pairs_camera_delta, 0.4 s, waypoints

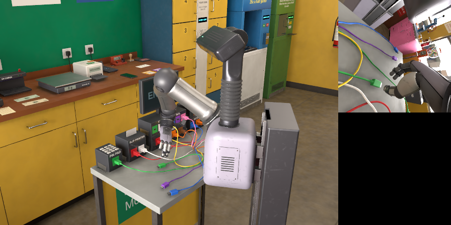R -24 179 1470, -26 91 33, 10 36 -93, 26, tips 13 20 104, 20 59 105, 5 59 105, -8 34 55. Base. Camera 1617, -1 -93 -36

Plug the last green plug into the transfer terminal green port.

position x=+2 y=+0 z=+7 rotation rx=-0.9 ry=-26.4 rz=-9.7 grip=+1 thumb thumb_x=+0 thumb_y=+0 thumb_z=+0 index index_x=+0 index_y=+0 index_z=+0 middle middle_x=+0 middle_y=+0 middle_z=-1 ring ring_x=+0 ring_y=+0 ring_z=+0 | base forward=+0 left=+0 turn_left=+0.0
